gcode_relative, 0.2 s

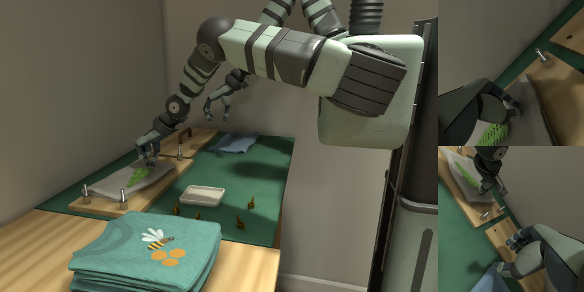R 447 -216 140, 1 -1 -100, 99 15 1, 35, tips 12 15 104, 18 63 105, 3 63 105, -11 64 102. L 605 -18 37, 1 0 -100, -98 -18 -1, 0, tips 13 -30 105, 14 -45 106, 5 -38 54, -8 -36 48. Base. Camera 159 783 378, 26 -91 -31, -96 -27 -1

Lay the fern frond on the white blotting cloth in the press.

T1 G91 G1 X0.0 Y0.0 Z0.0 A0.0 B0.0 C0.0 S34.9
T2 G91 G1 X0.0 Y0.0 Z0.0 A0.0 B0.0 C0.0 S9.8
T2 M100 (thumb) 0.4 6.8 0.0
T2 M100 (index) -0.5 -7.9 -0.1
T2 M100 (middle) 0.0 -0.5 2.6
T2 M100 (ring) 0.0 1.0 3.1
